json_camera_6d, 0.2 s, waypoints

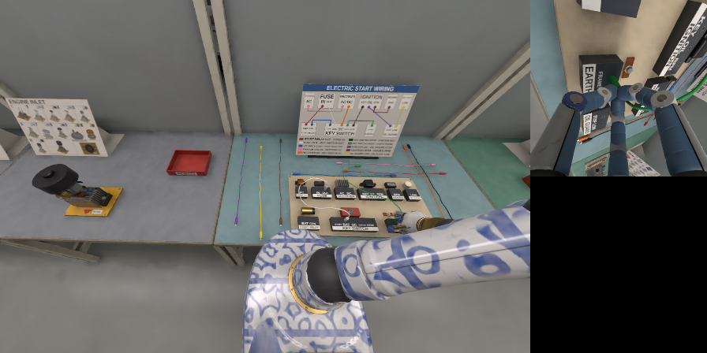R 552 178 720, 20 10 97, 32 -95 4, 0, tips 0 -9 147, 7 2 143, -6 2 143. Base. Head 0 55. Camera 769, 0 -57 -82
{"arm": {"position": [0.552, 0.178, 0.720], "rotation": [-0.928, -0.302, 0.220, 0.317, -0.948, 0.037], "gripper": 0.000, "thumb": [0.000, -0.009, 0.147], "index": [0.007, 0.002, 0.143], "middle": [-0.006, 0.002, 0.143]}, "base": [0.000, 0.000, 0.000], "head": [0.000, 0.960]}

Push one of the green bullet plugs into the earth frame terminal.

{"arm": {"position": [0.552, 0.179, 0.720], "rotation": [-0.927, -0.302, 0.220, 0.318, -0.947, 0.038], "gripper": 0.000, "thumb": [0.000, -0.008, 0.146], "index": [0.006, 0.002, 0.141], "middle": [-0.005, 0.003, 0.140]}, "base": [0.000, 0.000, 0.000], "head": [0.000, 0.960]}
